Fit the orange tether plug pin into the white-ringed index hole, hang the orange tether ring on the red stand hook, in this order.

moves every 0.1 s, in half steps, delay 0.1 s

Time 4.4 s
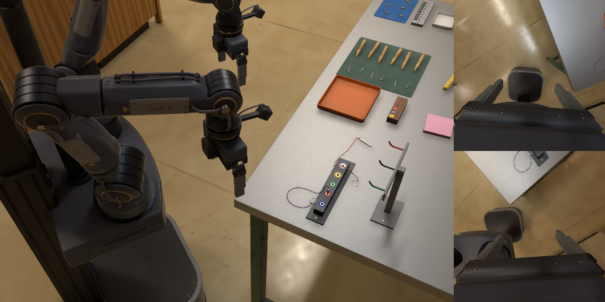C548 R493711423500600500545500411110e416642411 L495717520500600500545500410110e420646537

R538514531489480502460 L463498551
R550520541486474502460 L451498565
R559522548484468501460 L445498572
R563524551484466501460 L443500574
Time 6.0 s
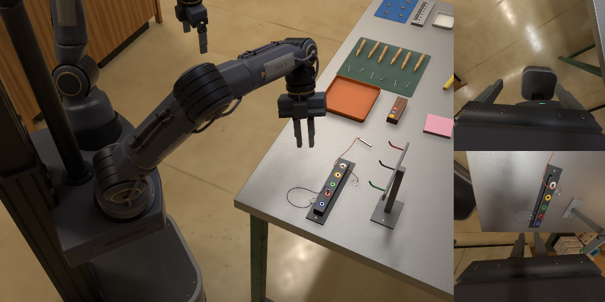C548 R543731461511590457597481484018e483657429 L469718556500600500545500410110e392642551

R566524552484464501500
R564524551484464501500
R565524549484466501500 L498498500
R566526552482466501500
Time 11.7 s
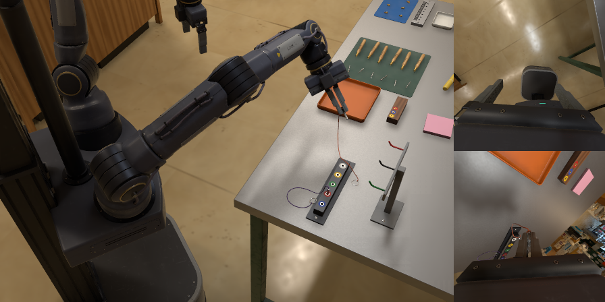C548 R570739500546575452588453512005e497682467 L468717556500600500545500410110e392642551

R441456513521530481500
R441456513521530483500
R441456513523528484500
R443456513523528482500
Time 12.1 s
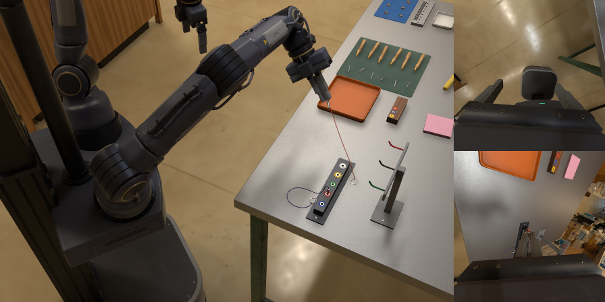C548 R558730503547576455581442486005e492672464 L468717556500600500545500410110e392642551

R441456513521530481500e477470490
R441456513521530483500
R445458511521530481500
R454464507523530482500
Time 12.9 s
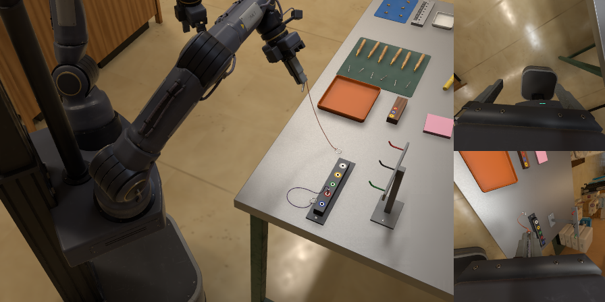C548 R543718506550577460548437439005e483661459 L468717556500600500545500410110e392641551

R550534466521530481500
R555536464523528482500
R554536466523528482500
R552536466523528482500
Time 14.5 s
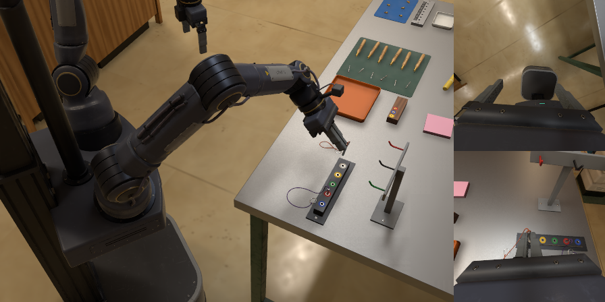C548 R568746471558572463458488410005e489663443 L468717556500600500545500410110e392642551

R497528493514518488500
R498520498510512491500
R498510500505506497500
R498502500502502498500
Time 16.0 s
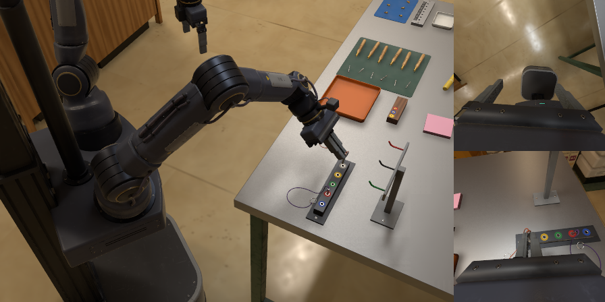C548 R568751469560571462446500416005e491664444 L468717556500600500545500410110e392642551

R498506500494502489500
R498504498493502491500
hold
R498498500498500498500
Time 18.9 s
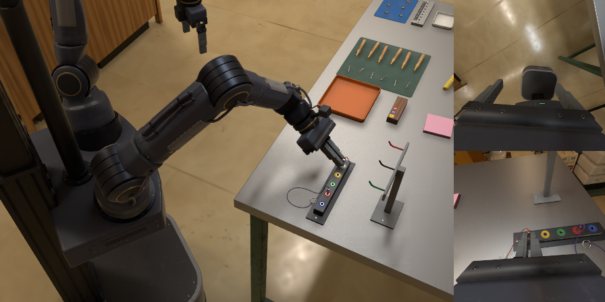C548 R568758469564564458446500416005e493668449 L468717556500600500545500410110e392642551

R496510499516500525500
R494508499519500530500
R494508501519500532500
R496508501519498530500
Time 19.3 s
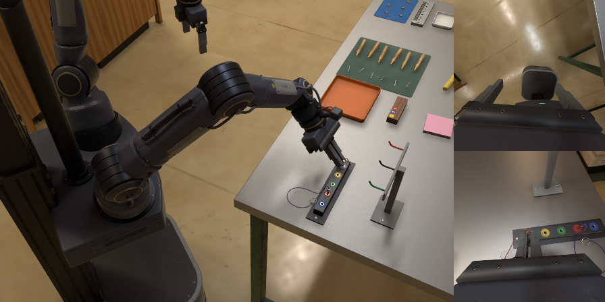C548 R568759469552579467446500416005e494667443 L468717556500600500545500410110e392642551

R496508501518498527500
R496508501515500521500
R496508499510500516500
R496508499507500509500
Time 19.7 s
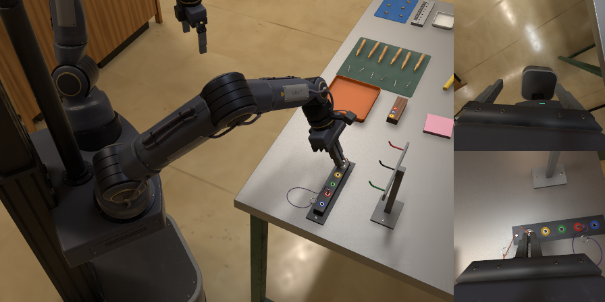C548 R567759470539589475446500416005e495669437 L468717556500600500545500410110e392642551

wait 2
R496504499
R496500499
R496498499
R498496500500500502500
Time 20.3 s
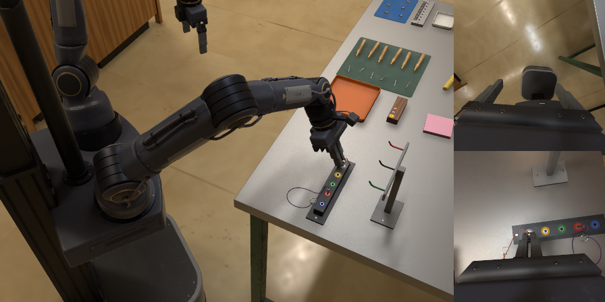C548 R567759470537590477446501416005e495669435 L469717556500600500545500410110e392642551

hold
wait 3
R498498500500500500510
R498500500500500500515
hold
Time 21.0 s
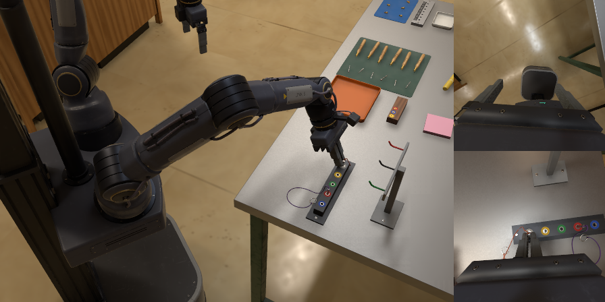C548 R567759470536591477446500416005e496669435 L469717556500600500545500410110e392642551

hold
hold
R496496499
R489484504
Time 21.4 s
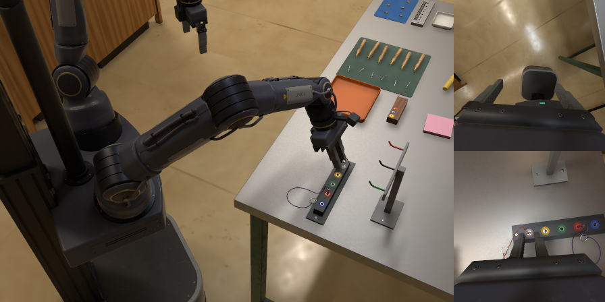C548 R567759470536591477446500416020e496669435 L468717556500600500545500410110e392642551

R482470509502498500507
R484452512503494507500
R494448511504490513500
R509460520507484519500
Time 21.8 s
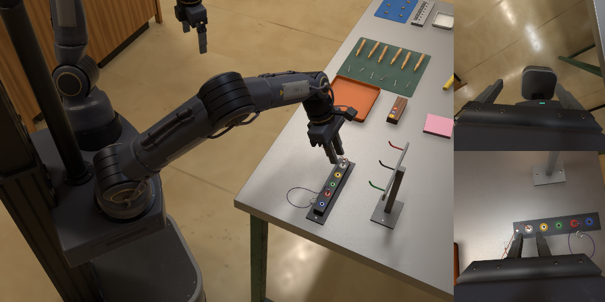C548 R565754471535591479448500415027e493667434 L468717556500600500545500410110e392642551

R521482532510478524500
R528500539510476526500
R531506544510476526500
R531512544510478526500
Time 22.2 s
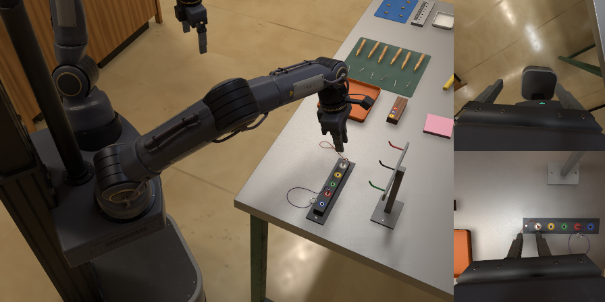C548 R569749477522597488460498408027e498672435 L469717556500600500545500410110e392642551

R530518541510478524500
R523528534511480522500
R514538523508484515500
R508540511504490511500
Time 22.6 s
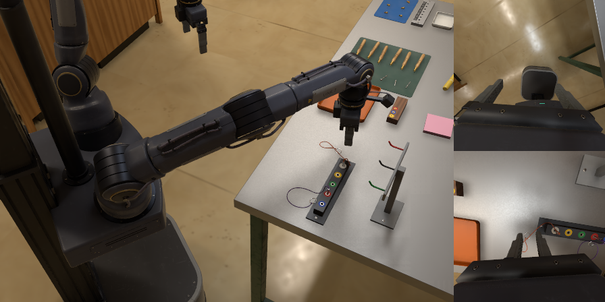C548 R575752485506600497475499403027e506687444 L469717556500600500545500410110e392642551

R502532502503494505500
R498520500
R498506498500500500500
hold
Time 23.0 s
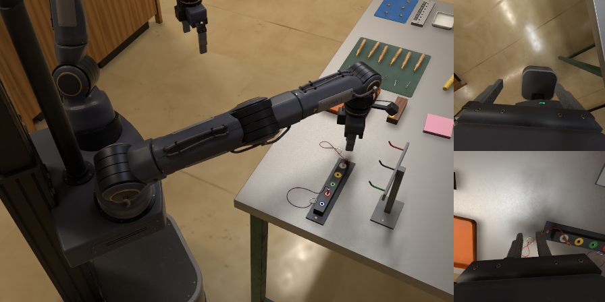C548 R576759486500600500480500402027e509694447 L469717556500600500545500410110e392642551

hold
hold
R498510500
R498524500
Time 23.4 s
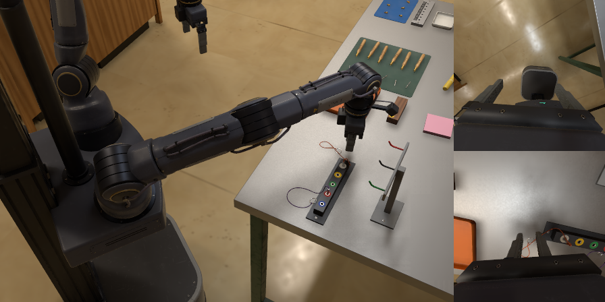C548 R576760487500600500480500402027e509695447 L468717556500600500545500410110e392642551

R496532499
R494526499e504512488
R488514500
R482506501
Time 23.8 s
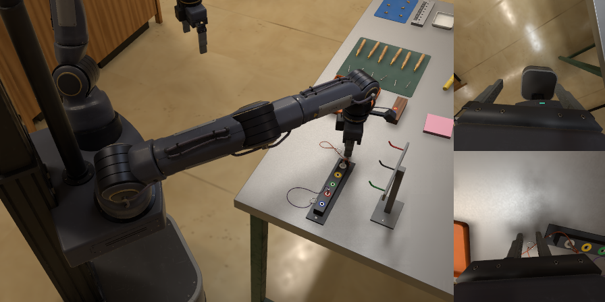C548 R576765487500600500480500402027e509696446 L469717556500600500545500410110e392642551

R477500502
R477498504
R477498504
R479498503
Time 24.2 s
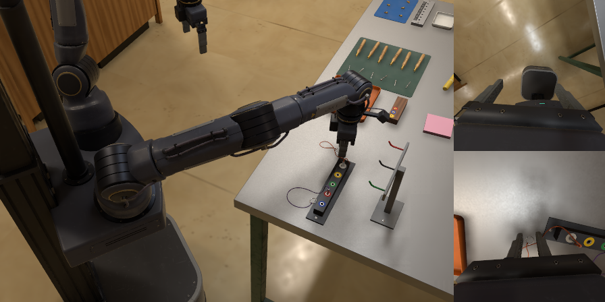C548 R572766487500600500480500402027e509693443 L468717556500600500545500410110e392642551

R486504502
R494506501
hold
R498504500500500500473
hold
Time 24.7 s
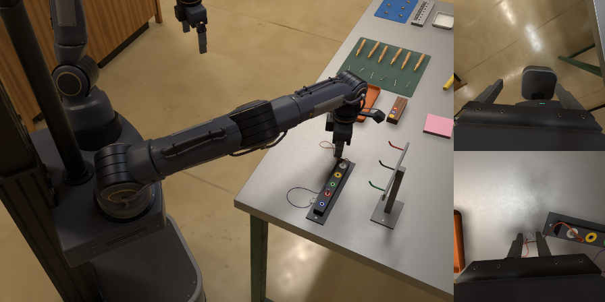C548 R570767488500600500480500402026e508691442 L468717556500600500545500410110e392642551

hold
hold
hold
hold
hold
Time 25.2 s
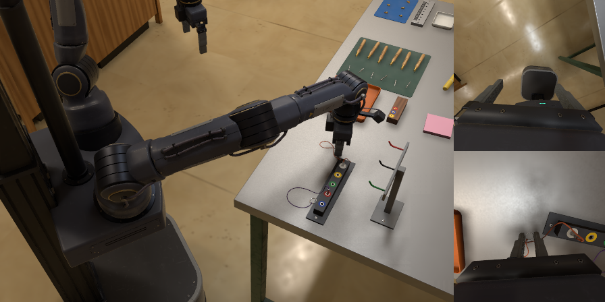C548 R570767488500600500480500402018e508692442 L468717556500600500545500410110e392642551

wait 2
R500490498498500498500
R503474496497502493500
R507458493494504485500 L498498500
R510452487492508476500
R515444482491510470500
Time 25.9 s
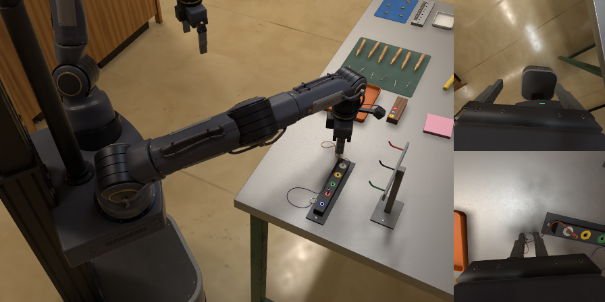C548 R570763487505600498478499402018e507688441 L469717556500600500545500410110e392642551

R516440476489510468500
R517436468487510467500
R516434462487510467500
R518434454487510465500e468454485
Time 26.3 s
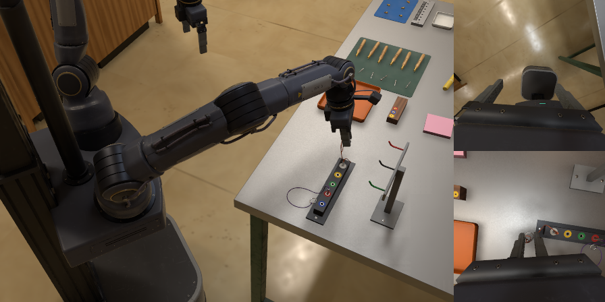C548 R574751483526596489471497404018e501676440 L469717556500600500545500410110e392642551

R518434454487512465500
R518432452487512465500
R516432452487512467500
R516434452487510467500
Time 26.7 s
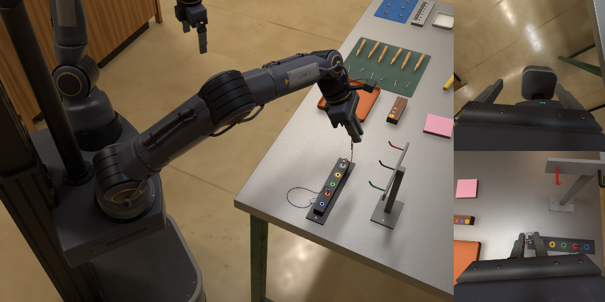C548 R578737473547585478463497407018e493667437 L469717556500600500545500410110e392642551

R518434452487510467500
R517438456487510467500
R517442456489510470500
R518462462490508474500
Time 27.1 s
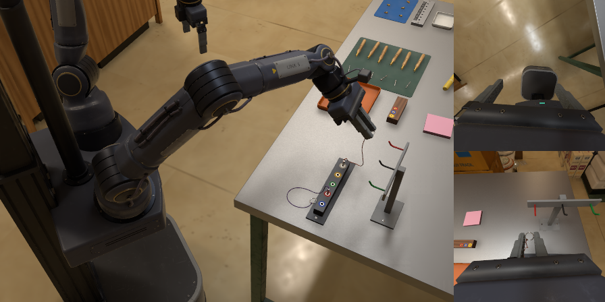C548 R581726465561573468456498410018e487660436 L469717556500600500545500410110e392642551

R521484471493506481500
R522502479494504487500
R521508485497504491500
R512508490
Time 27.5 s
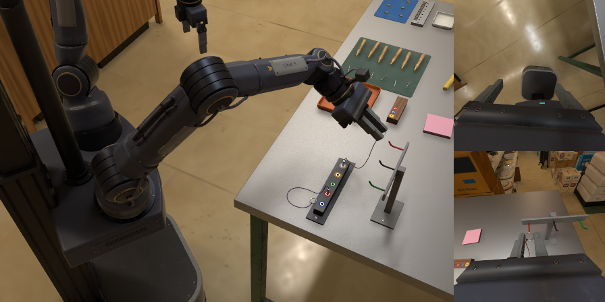C548 R586720458571559460451500413018e486659436 L469717556500600500545500410110e392642551

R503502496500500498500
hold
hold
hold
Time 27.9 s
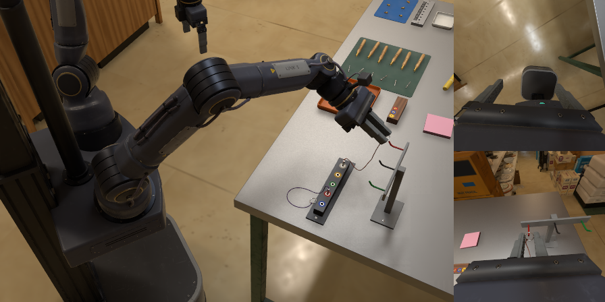C548 R588721456571557460451500413018e487660437 L469717556500600500545500410110e392642551

hold
hold
hold
hold
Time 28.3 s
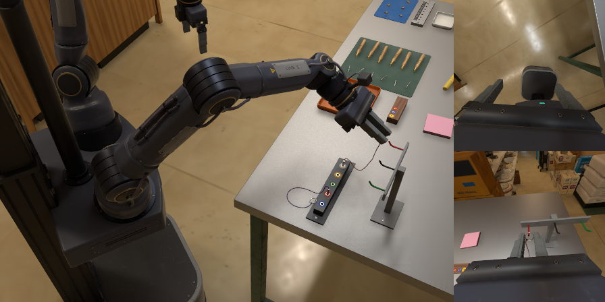C548 R588721456571557460451500413018e487660437 L469717556500600500545500410110e392642551

hold
hold
hold
hold
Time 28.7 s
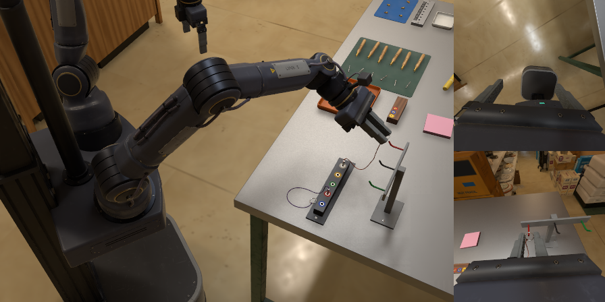C548 R588721456571557460451500413018e487660437 L469717556500600500545500410110e392642551

hold
hold
hold
hold
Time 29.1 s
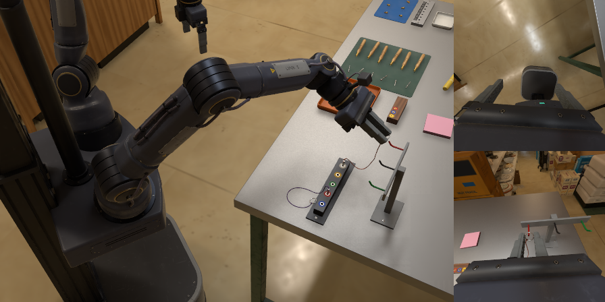C548 R588721456571557460451500413018e487660437 L469717556500600500545500410110e392642551

hold
hold
R504504499
R509512497
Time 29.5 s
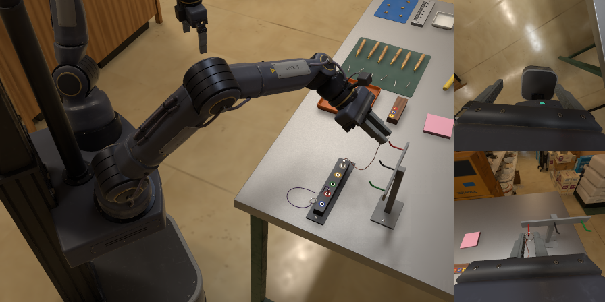C548 R588721456571557460451500413018e487660437 L469717556500600500545500410110e392642551

R511516496498500500500
R509514495
R507512493
R507510493e513512494
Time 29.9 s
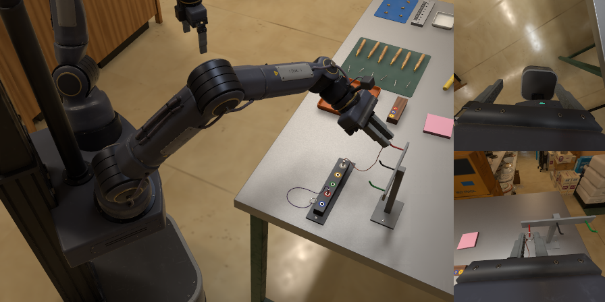C548 R590724456571557459451500413018e489662438 L469717556500600500545500410110e392642551

R510510491e513512494
R511508492
R511506492
R509504493
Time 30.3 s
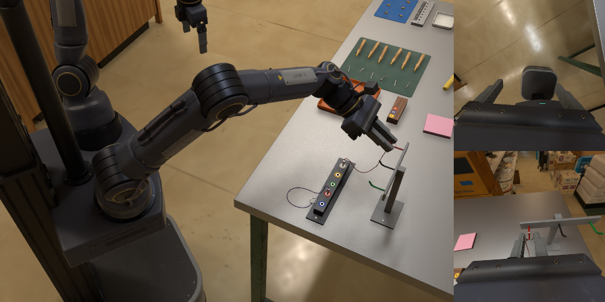C548 R593727454571557459451500413018e491664437 L469717556500600500545500410110e392642551

hold
hold
hold
R498498500500500500517
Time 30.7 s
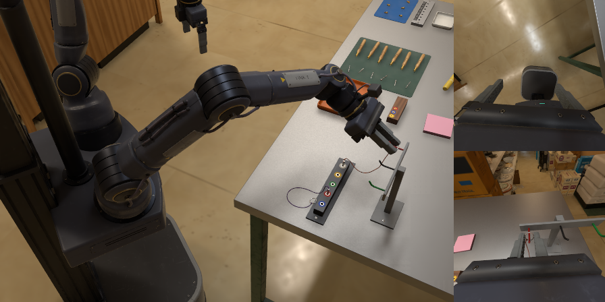C548 R594727454571557459451500413018e492665437 L469717556500600500545500410110e392642551

R498498500
hold
hold
hold
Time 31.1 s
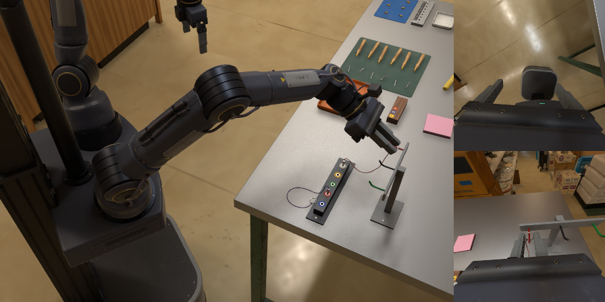C548 R594727454571557459451499413018e492665437 L469717556500600500545500410110e392642551

hold
R496496501
R487490506
R478482511
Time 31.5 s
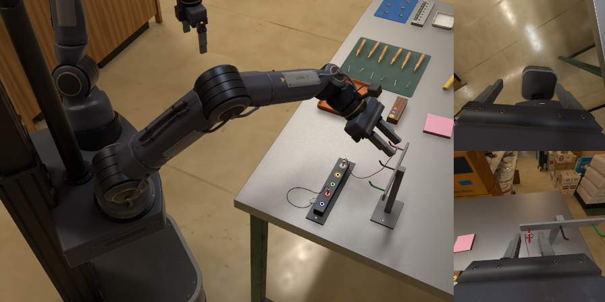C548 R594727454571557459451499413035e492665437 L469717556500600500545500410110e392642551

R469474515
R465468518
R458458523
R451450526
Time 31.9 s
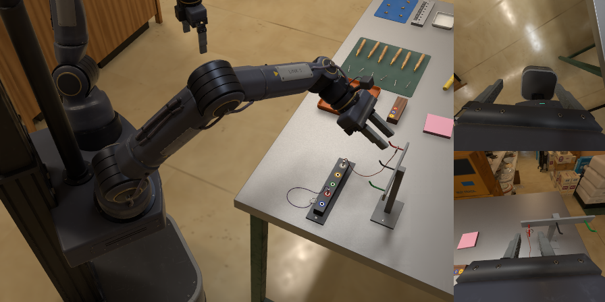C548 R589723457571557459451500413035e488661437 L469717556500600500545500410110e392642551

R451448526
R453450525
R464460520
R473470514
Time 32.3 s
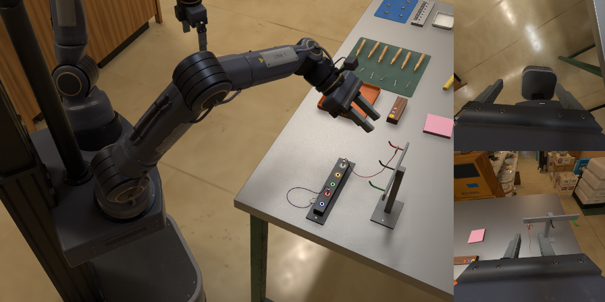C548 R579713462571557459451500413035e482655436 L468717556500600500545500410110e392642551

R487486504
hold
hold
hold
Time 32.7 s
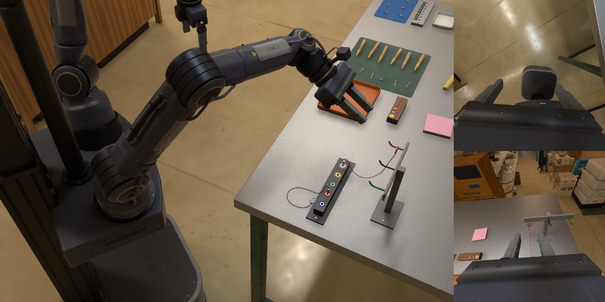C548 R576709464571557459451500413035e480654436 L469717556500600500545500410110e392642551

hold
hold
hold
hold
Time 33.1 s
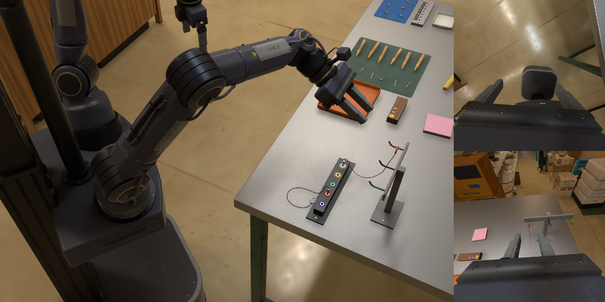C548 R576709464571557459451499413035e480654436 L469717556500600500545500410110e392642551

hold
hold
hold
hold
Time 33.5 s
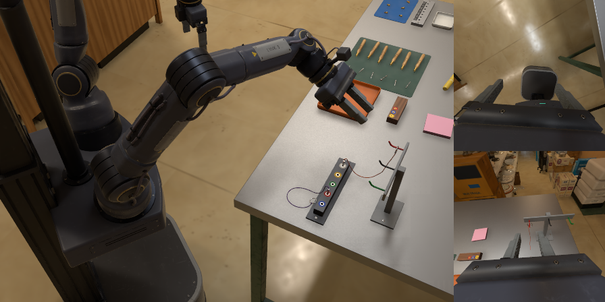C548 R576709464571557459451499413035e480654436 L469717556500600500545500410110e392642551

hold
hold
hold
hold
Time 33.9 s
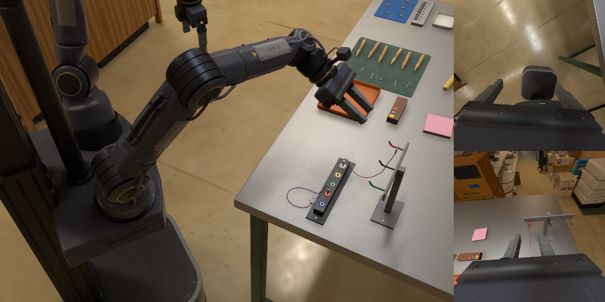C548 R576709464571557459451499413035e480654436 L469717556500600500545500410110e392642551

done
